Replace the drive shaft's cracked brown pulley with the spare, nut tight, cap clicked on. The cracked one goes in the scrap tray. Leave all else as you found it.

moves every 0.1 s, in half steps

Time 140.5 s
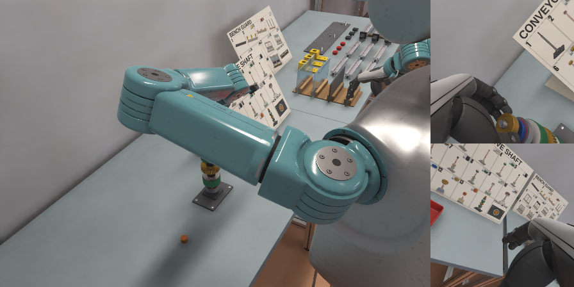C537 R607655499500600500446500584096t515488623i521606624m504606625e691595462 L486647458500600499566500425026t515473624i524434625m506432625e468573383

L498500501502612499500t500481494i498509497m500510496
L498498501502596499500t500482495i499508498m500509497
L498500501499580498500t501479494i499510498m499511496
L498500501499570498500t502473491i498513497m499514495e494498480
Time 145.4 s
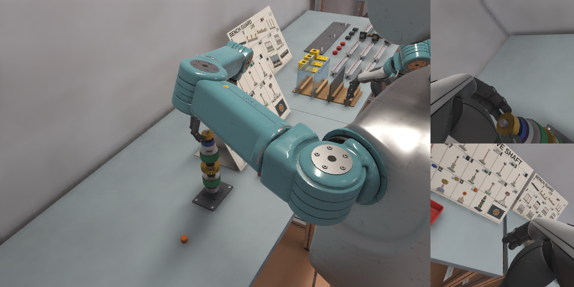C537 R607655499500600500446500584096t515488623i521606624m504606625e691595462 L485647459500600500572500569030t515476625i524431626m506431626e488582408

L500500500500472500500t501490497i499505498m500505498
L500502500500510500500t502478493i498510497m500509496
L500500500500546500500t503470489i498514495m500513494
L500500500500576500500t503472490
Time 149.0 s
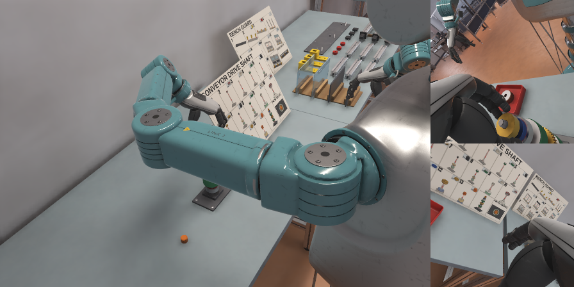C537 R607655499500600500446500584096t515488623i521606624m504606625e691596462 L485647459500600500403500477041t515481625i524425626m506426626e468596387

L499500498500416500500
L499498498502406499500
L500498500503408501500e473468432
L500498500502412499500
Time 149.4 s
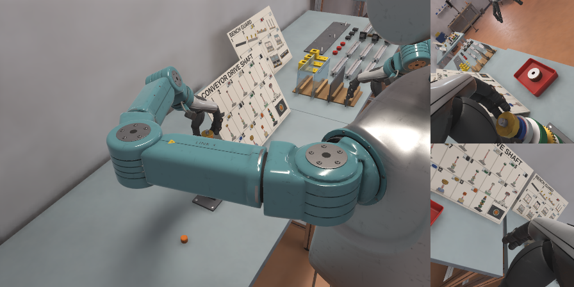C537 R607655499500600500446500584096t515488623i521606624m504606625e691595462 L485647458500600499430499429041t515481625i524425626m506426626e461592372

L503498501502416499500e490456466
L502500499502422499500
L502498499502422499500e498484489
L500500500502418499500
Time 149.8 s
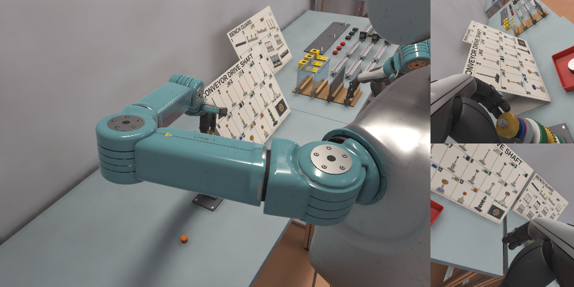C537 R607655499500600500446500584096t515488623i521606624m504606625e691595462 L485647458500600499489499401041t515481625i524425626m506426626e460585367

L499500503502414499500
L499498503500406500500
L501498502500394500500
L501500502500386500500
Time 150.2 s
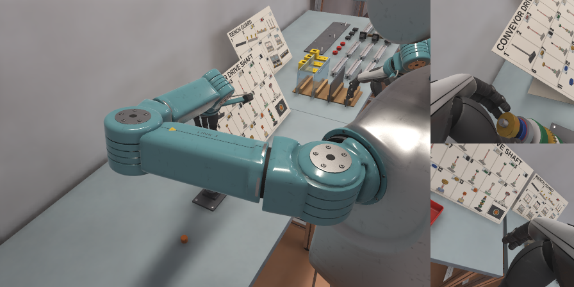C537 R607655499500600500446500584096t515488623i521606624m504606625e691595462 L485647458501600500554499416041t515481625i524425626m506426626e462586375

L501500502500384500500e544500591
L498500501498384501500
L500500500498384501500e557508589
L502504499498384501500e567482586
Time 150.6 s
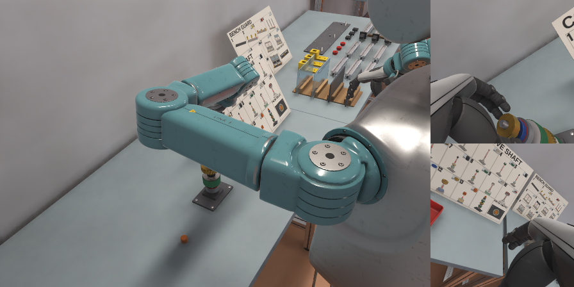C537 R607655499500600500446500584096t515488623i521606624m504606625e691596462 L485647459501600501599499484041t515481625i524425626m506426626e472588393

L502502499498384501500t500497500i500502500m500502500e575456580
L500496500498388501500t500493500i500506500m500506500e572470568
L500496500498396501500e562498553
L500498500500416500500t500494500i500506500m500506500e548502538
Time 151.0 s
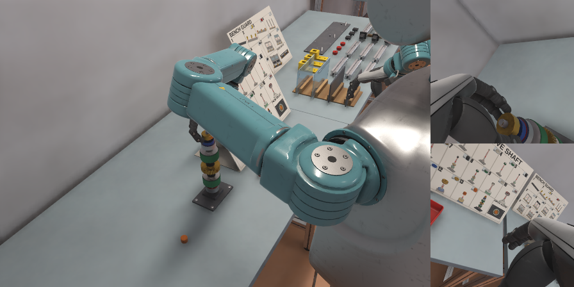C537 R607655499500600500446500584096t515488623i521606624m504606625e691596462 L485647459500600500580500561031t515476625i524430626m506431626e486583407

L502500499500442500500t500495499i499502499m500502499
L502500499500480500500t502484496i499507498m500507497
L500502500500516500500t503474491i498511496m499511495
L498500501500552500500t503479493i498510497m499509496
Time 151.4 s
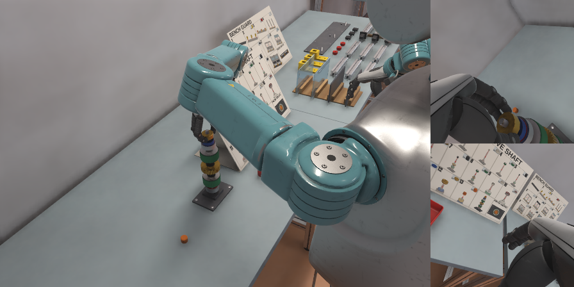C537 R607655499500600500446500584096t515488623i521606624m504606625e691595462 L486647459500600500566500575026t515473624i524432625m506433625e489583409

L497500499500582500500
L497500499500600500500t502481494e456462457
L497500499500610500500t502477492i499512497m500510496
L498500501500614500500t502474491i499513497m500511496
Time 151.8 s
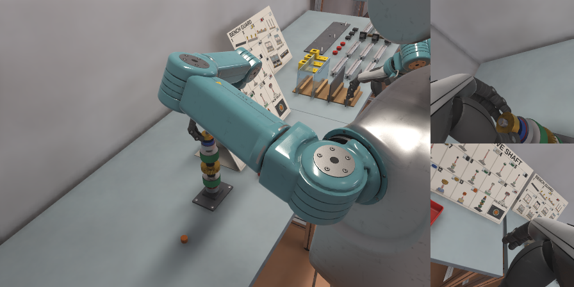C537 R607655499500600500446500584096t515488623i521606624m504606625e691595462 L486647458500600500596500527026t516473624i523432625m505433624e481576401

L498498501500616500500t502472490i499514496m500512496
L498498501500616500500
L498500501500616500500
L498500501500616500500e451502413
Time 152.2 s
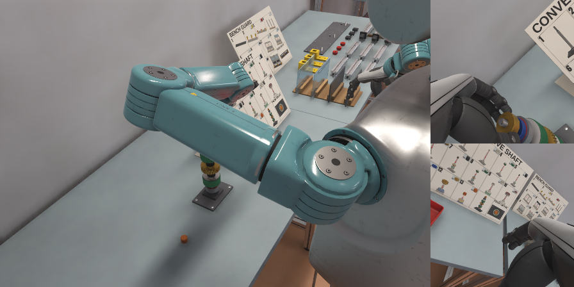C537 R607655499500600500446500584096t515488623i521606624m504606625e691595462 L485648458500600499578500438025t515473624i524433625m505434625e468574384

L498500501502614499500
L499500503502602499500t501474491i498512497m501510496
Re501502502 L501500502502586499500t501476491i498511497e486498459
L501500502499574498500
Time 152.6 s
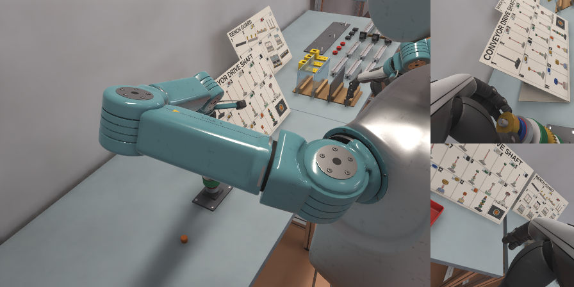C537 R607655499500600500446500584096t515488623i521606624m504606625e691595462 L485648458500600500516500401025t515473624i524433625m506433625e462575371

L501500502499568498500t502478492m500510496
L501498502502566499500t502477492e491532489
L501500502503566501500t503474491i498512497m500511496e487562491
L501500502501568502500t503472490i498513496m500512495e491578501
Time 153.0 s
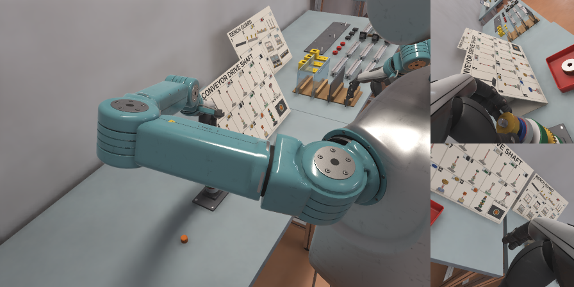C537 R607655499500600500446500584096t515488623i521606624m504606625e691595462 L485648458500600500468500405025t514473624i524433625m506433625e461581368

L501500502498580501500e502586522
L501500502498592501500e515576545
L500500500499600498500
L502500499500602500500t503474491i498512496m499510496
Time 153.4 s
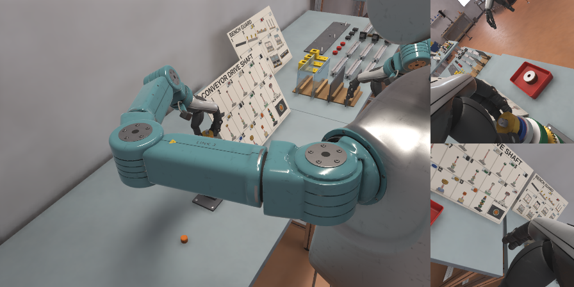C537 R607655499500600500446500584096t515488623i521606624m504606625e691595462 L485647458500600500418500443025t515473624i525433625m506433624e463595377

L503500501500586500500t501487497i499506499m500505499
L502500499498562501500t500501500i499500500m501500500
L502500499498536501500i500499500m501499500
L502500499497516502500t499501500i500499500m500498500
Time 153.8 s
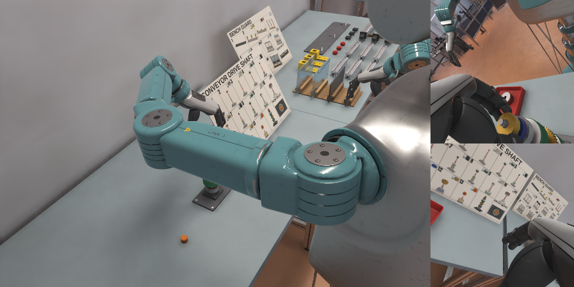C537 R607655499500600500446500584096t515488623i521606624m504606625e691595462 L485647459501600501401501485028t515475624i524432625m507433625e470597389

Lt499501500i500498500m500498500
Lt499502500i500497500m500497500
Lt500505500i500495500m500495500
L500500500500500500500
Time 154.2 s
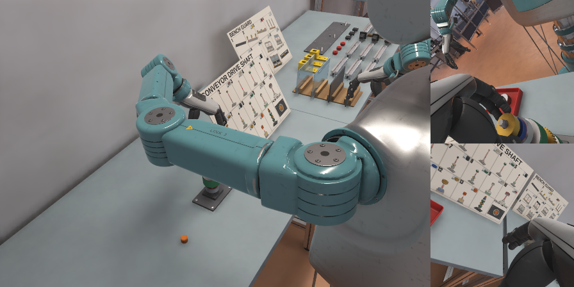C537 R607655499500600500446500584096t515488623i521606624m504606625e691595462 L485647458500600500401500488033t515478624i524429625m507429625e471597390

Lt500503500
L499500498500496500500i499499500
L499500498500482500500
L500500500500462500500e475494461
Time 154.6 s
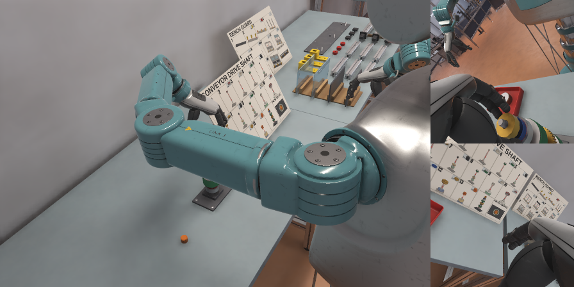C537 R607655499500600500446500584096t515488623i521606624m504606625e691595462 L485647458500600500401500483040t515481624i524426625m507426625e469597389

L500502500500434500500
L500500500500414500500
L499500498502406499500e465482423
L500498500503406501500e473464432
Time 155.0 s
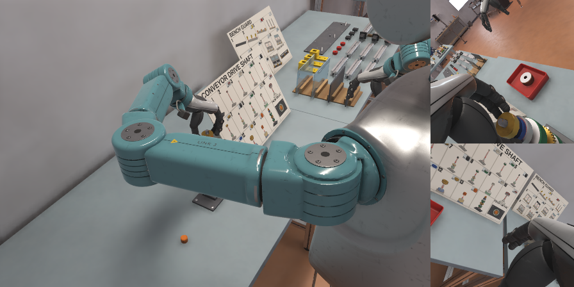C537 R607655499500600500446500584096t515488623i521606624m504606625e691595462 L485648458500600499426499433040t515481624i523426625m507426625e462595374

L502498499502412499500
L503498501502420499500
L501498502502426499500e496466483
L500500500502426499500e502464499
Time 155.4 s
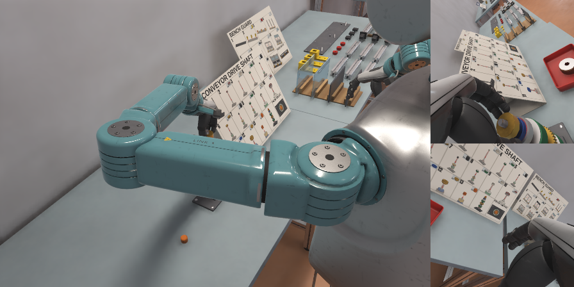C537 R607655499500600500446500584096t515488623i521606624m504606625e691595462 L485648458499600499470499404040t515481624i523426625m507426625e460587367

L500500500502422499500
L501498502502420499500
L501498502500410500500
L498500501500396500500e522494560
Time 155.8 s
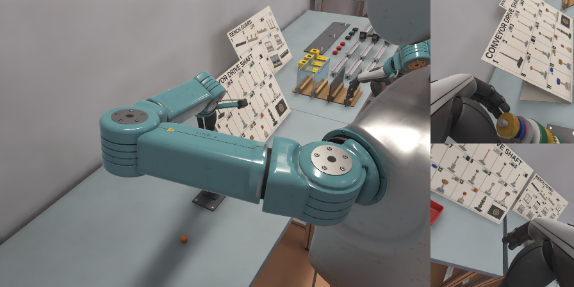C537 R607655499500600500446500584096t515488623i521606624m504606625e691595462 L485648458500600499535499406040t515481624i523426625m507426625e461584371

L499500503500388500500
L501500502500386500500
L500502500500384500500e552506593
L500500500498384501500
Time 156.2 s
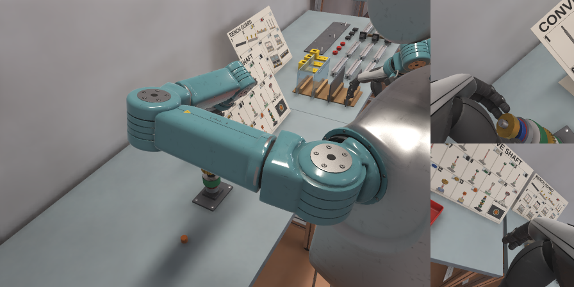C537 R607655499500600500446500584096t515488623i521606624m504606625e691595462 L485647459501600501592499462040t515481624i523426625m507426625e469585388

L502502499498384501500e563504583
L503504498497384499500t500499500e571478578
L502500499498388501500t500495500i500504500m500504500e572474568
L500496500500394500500
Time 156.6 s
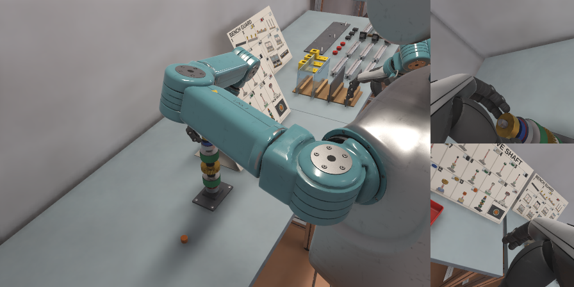C537 R607655499500600500446500584096t515488623i521606624m504606625e691595462 L485648458500600500590500543038t515480624i523427625m507427625e483582404

L502498499500414500500t500495500i500504500m500504500e548510541
L500502500500440500500t500496500i500504500m500504500
L501498502500476500500t500501500i500504500m500504500
L500500500500512500500t501494499i500502500m500502500
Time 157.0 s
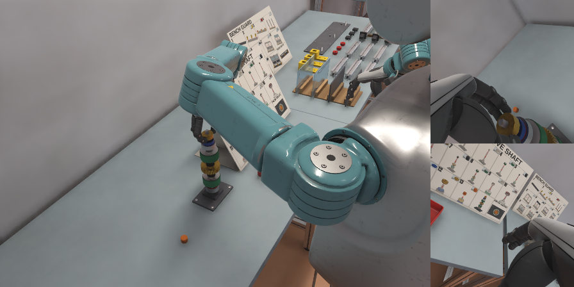C537 R607655499500600500446500584096t515488623i521606624m504606625e691595462 L485647458500600500562500578030t514476624i524431625m507432625e490584410

L500500500500550500500t502482495i499507498m499507497e480478484
L500500500500578500500t503471490i498512496m499511495
L500500500500598500500t503471490i498514496m499512495e457464459
L497500499500608500500i498515496m500513495
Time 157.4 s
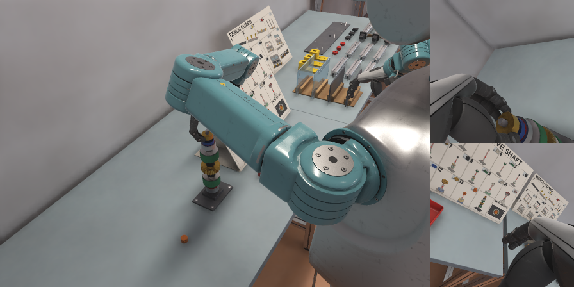C537 R607655499500600500446500584096t515488623i521606624m504606625e691595462 L486648459500600500593500538025t516473624i523432625m505433624e483579404

L497500499500614500500t502472490
L498500501500614500500
L498500501500614500500
L498500501500614500500e444496412
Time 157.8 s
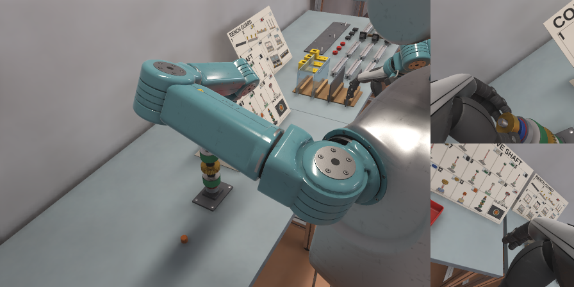C537 R607655499500600500446500584096t515488623i521606624m504606625e691595462 L485648458500600500590500457025t516473624i523433625m506434624e471575389

L498500501500614500500
L500500500499614498500e462500418
L500500500499604498500
L500500500502586499500t500472489
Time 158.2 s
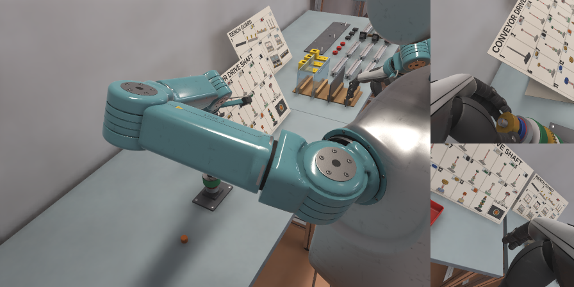C537 R607655499500600500446500584096t515488623i521606624m504606625e691595462 L485648458500600499531499405025t516473624i523432625m506433624e463575373

L500500500502574499500
L500500500500568500500
L499500503500566500500
L499500503500566500500t502473490e492548498
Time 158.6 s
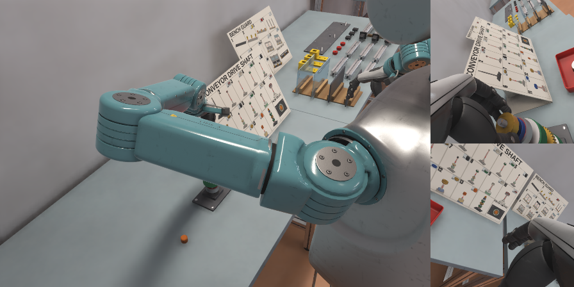C537 R607655499500600500446500584096t515488623i521606624m504606625e691595462 L485648458500600500480500402025t514473624i523433625m506433625e461577369

L499500503500568500500t502474491i499514496m500512496e491576501
L499500503500578500500t502475492i499513496m500511496e499592517
L498500501500590500500t501476492i499512496e513580542
L500502500500598500500t500478493i498511497m500509497
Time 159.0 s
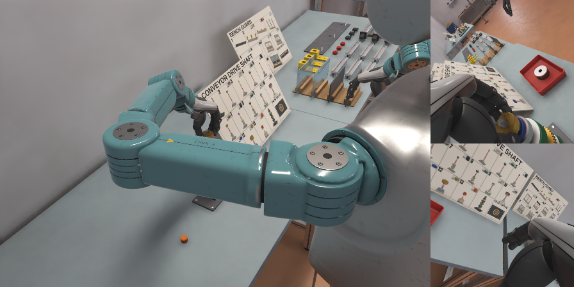C537 R607655499500600500446500584096t515488623i521606624m504606625e691595462 L485648458500600500431500428025t515473624i524433625m506433625e461593372

L500502500498602501500t500479494i498510497
L501500502498588501500t500489498i499505499m500505499
L503500501498566501500t501500500i500501500m500501500
L502500499498540501500t500501500i500499500m500499500
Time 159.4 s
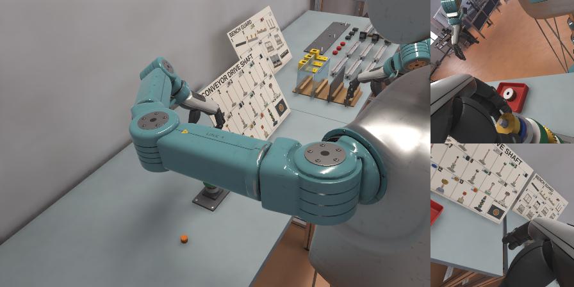C537 R607655499500600500446500584096t515488623i521606624m504606625e691595462 L485648459501600501402501481027t516475624i524432625m506433625e469597388

L502500499498518501500i500498500m500498500
Lt499501500i500498500m500497500
Li500497500m500497500
Lt499505499i500495500m500495500
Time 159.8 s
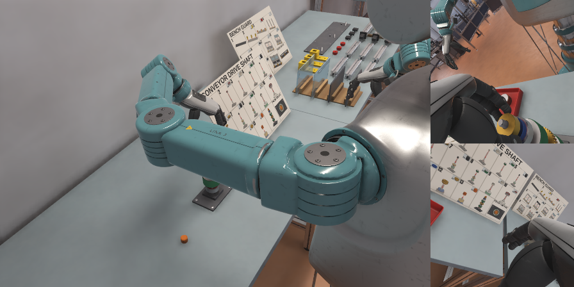C537 R607655499500600500446500584096t515488623i521606624m504606625e691595462 L486648458500600500401500489032t516477624i524430625m506431625e470597390

Lt499505499
Lt500504500
L497502499500498500500t500501500
L497502499500484500500t500499501
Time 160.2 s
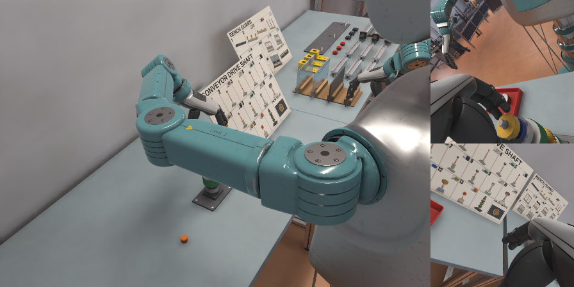C537 R607655499500600500446500584096t515488623i521606624m504606625e691595462 L486648459500600500401500488041t515482624i524426625m506426625e470597390

L500500500500464500500
L500500500500436500500e463492438
L499500498500414500500m501499500
L499500498502406499500
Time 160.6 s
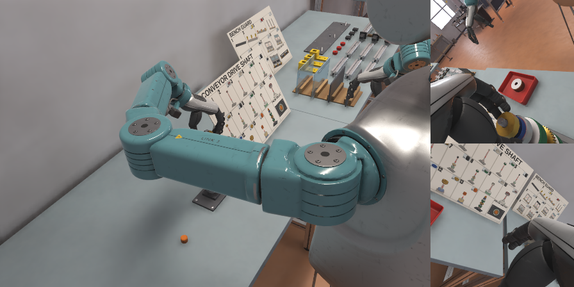C537 R607655499500600500446500584096t515488623i521606624m504606625e691595462 L485648458499600499415499448040t515481625i524426625m506426625e464596379

L502498499502406499500e473468432
L503498501502412499500
L503498501502420499500
L500500500502424499500e496462483
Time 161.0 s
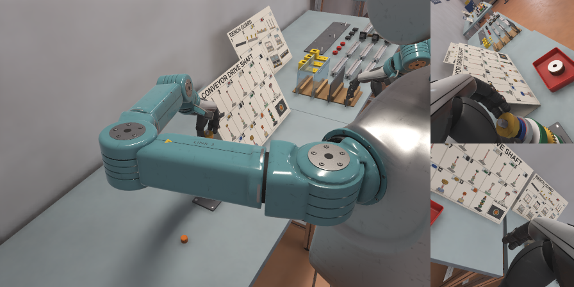C537 R607655499500600500446500584096t515488623i521606624m504606625e691595462 L485648458499600499463499407040t515481625i524426625m507425625e460589368

L500500500502424499500
L500498500502424499500
L501498502502422499500e507490522
L501500502500412500500
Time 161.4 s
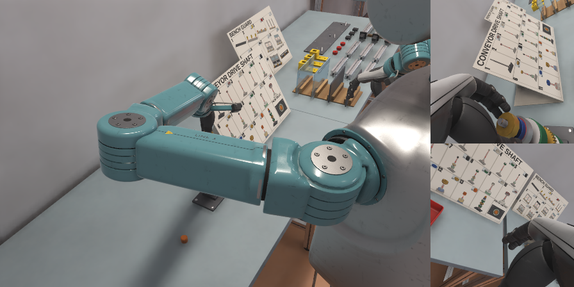C537 R607655499500600500446500584096t515488623i521606624m504606625e691595462 L485648458500600500510500400040t515481625i524426625m507425625e460584369

L499500503500398500500
L499498503500388500500e532496577
L500498500500384500500
L500500500500384500500e552502593
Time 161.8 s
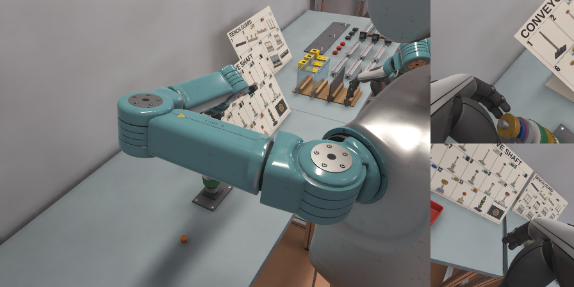C537 R607655499500600500446500584096t515488623i521606624m504606625e691594462 L485647459501600500581500442040t515481625i524426625m507425625e466584383

L500504500498384501500
L500502500498384501500e561510584
L503502498497384499500e570484579
L503500498497388499500t500494500i500505500m500505500e571476571
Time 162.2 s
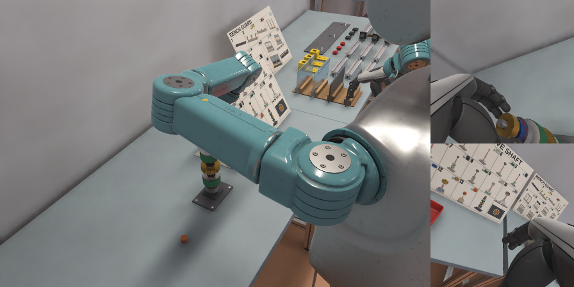C537 R607655499500600500446500584096t515488623i521606624m504606625e691595462 L485648458501600500598499522040t515481625i524426625m507425625e479584400

L503496501500394500500e563496557
L502500499500412500500t500494500i499505500m500505500e550504541
L500500500500436500500t500496500i499505500m500505500
Lt501494498i499503499m499502499
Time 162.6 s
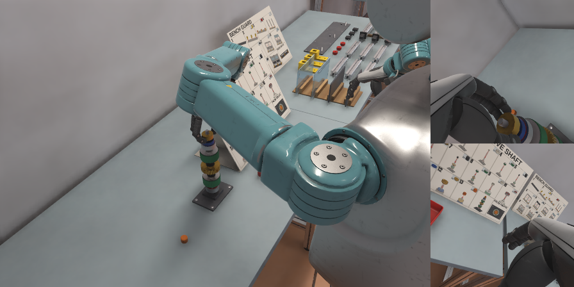C537 R607655499500600500446500584096t515488623i521606624m504606625e691595462 L485648458500600500565500576030t514476625i524431626m507431625e489584409

L500500500500508500500t503481495i499507498m499507497
L500500500500546500500t504471490i499512496m499512495
L499500498500576500500t504470489i498514496m500513495e467466471
L497498499500596500500t503470489i498516496
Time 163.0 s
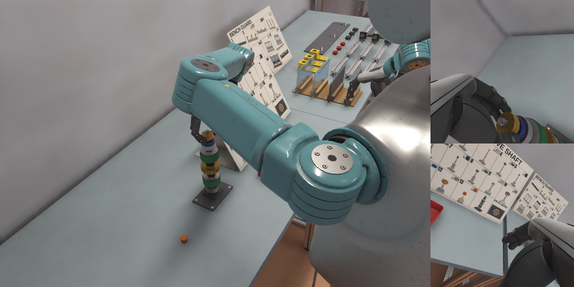C537 R607655499500600500446500584096t515488623i521606624m504606625e691595462 L486648458500600500583500556026t515473624i524432625m506433624e486581406

L496498500500608500500m500513495
L498500501500614500500
L498500501500616500500t503471490i499514496m499512496
L498500501500616500500t503474491i499513496m499510496
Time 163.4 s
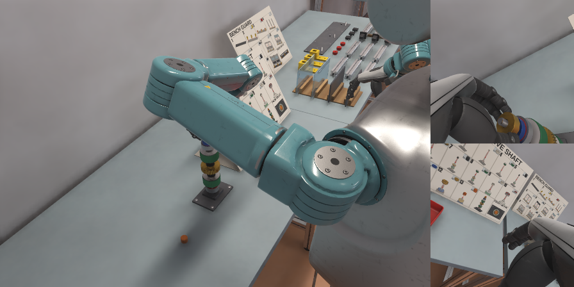C537 R607655499500600500446500584096t515488623i521606624m504606625e691595462 L485648458500600500598500479026t514473624i524432625m506433624e475575394

L498500501500616500500t503477493i499511497m499509497e444492412
L499500503500616500500t502480494i498509498m500507498
L501500502500616500500t502482495m500506498
Re500502500 L500500500502606499500t502483495i499508498e470502431
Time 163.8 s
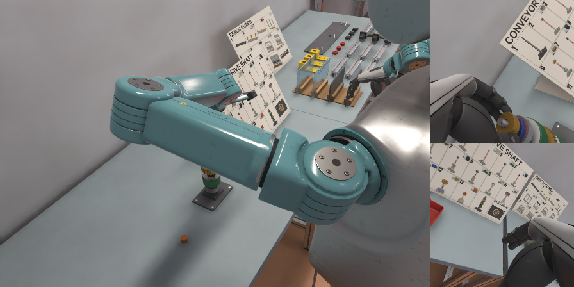C537 R607655499500600500446500584096t515488623i521606624m504606625e691595462 L485648458500600499559500419026t514473624i524432625m506433625e464575376

L500500500501588497500
L501500502499576498500t502482495i499509498
L501500502500570500500t502478493i498512497m500509497
L501500502503568501500t502475492i498513496m500510496
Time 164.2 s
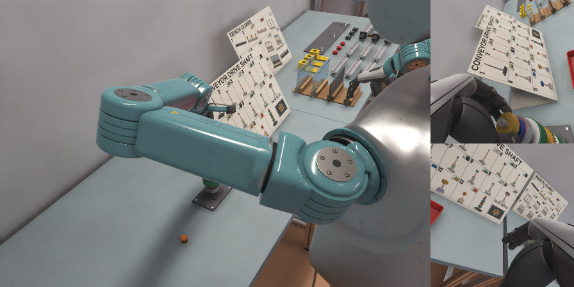C537 R607655499500600500446500584096t515488623i521606624m504606625e691595462 L485648458500600499499499400026t515473624i524432626m506433625e462575369

L501500502500566500500t502476492e490554495
L501500502500566500500e490576499
L501500502500576500500t503475491e498588515
L500500500498590501500t503473490i499513496m500510496e513582542
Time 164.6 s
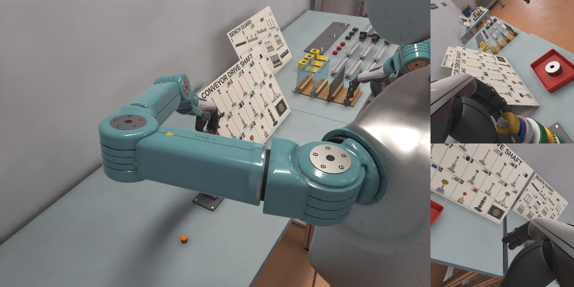C537 R607655499500600500446500584096t515488623i521606624m504606625e691595462 L485648458500600500446500416026t515473624i523432625m506433624e460589370

L500500500498600501500t503471490i499514496m500511496
L503500501500602500500t502471489i498515495
L504500500499590498500t501484496i498509498m500507498
L503500498497568499500t500498500i499501500m500501500
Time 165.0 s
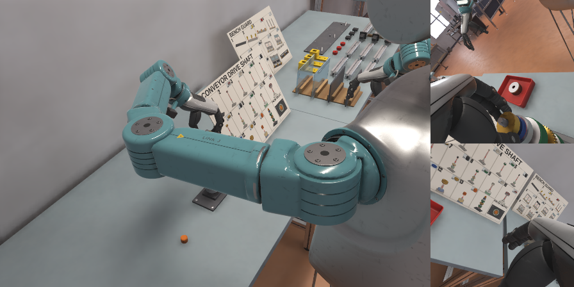C537 R607655499500600500446500584096t515488623i521606624m504606625e691595462 L485648459501600501405501470026t515473624i524432625m506433625e467597384

L503500498498542501500t500501500i500499500m500499500
L502500499498520501500t500501500i500498500m500498500
Lt500501499i500497500m500497500
Lt500501499i500497500m500497500
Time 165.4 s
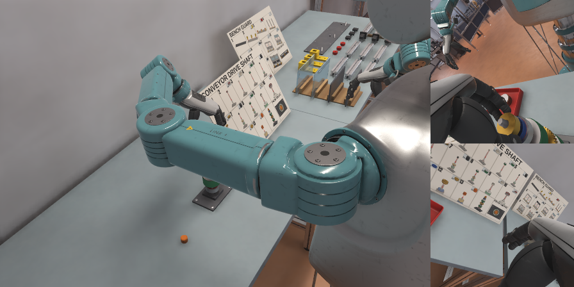C537 R607655499500600500446500584096t515488623i521606624m504606625e691595462 L485648459501600500401501489031t515477625i524430625m506431625e471597390

Lt500505500i500496500m500496500
Lt500505500m500496500
L501500497501498502500t500503500
L499500498500486500500
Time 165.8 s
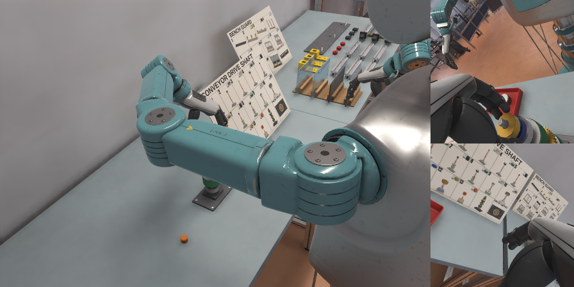C537 R607655499500600500446500584096t515488623i521606624m504606625e691595462 L486648459500600500401500488040t515481624i524426625m506426625e470597390

L499500498500468500500e478496469
L500502500500440500500
L500500500500416500500
L499500498500406500500e463482419
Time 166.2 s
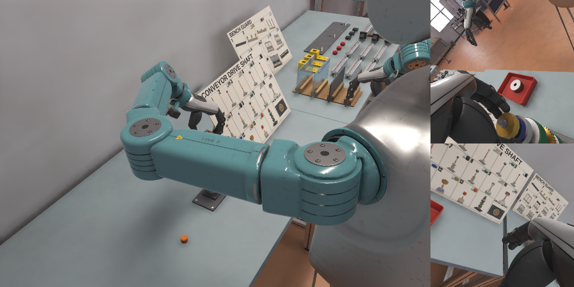C537 R607655499500600500446500584096t515488623i521606624m504606625e691595462 L485648459500600500409500458040t515481624i524426625m506426625e464597379

L500498500500404500500e472464430
L500498500502410499500
L501498502502418499500e489460464
L502500499502422499500
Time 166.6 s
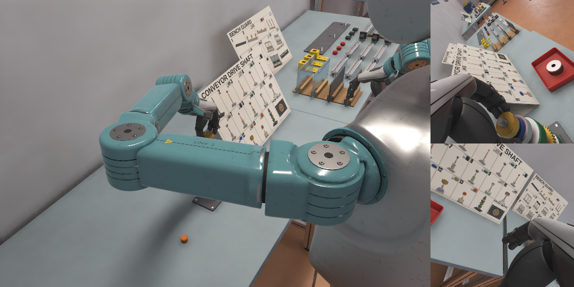C537 R607655499500600500446500584096t515488623i521606624m504606625e691595462 L485648458499600499462499408040t515481624i524426625m506426625e460589368

L502498499502424499500e500462493
L500498500502424499500
L501500502500422500500
L501502502500412500500
